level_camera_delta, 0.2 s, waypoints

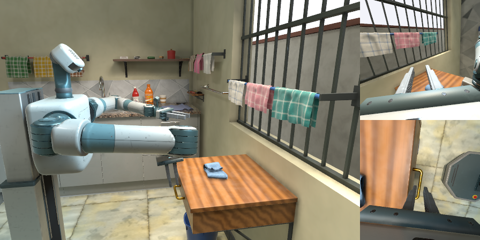R -35 575 1057, 14 99 2, -98 14 -16, 23. L 30 283 1294, 86 4 -50, -50 0 -86, 39. Base. Camera 1372, 0 23 97, 100 1 0

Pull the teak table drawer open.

R501503499 L500500500 B500500500
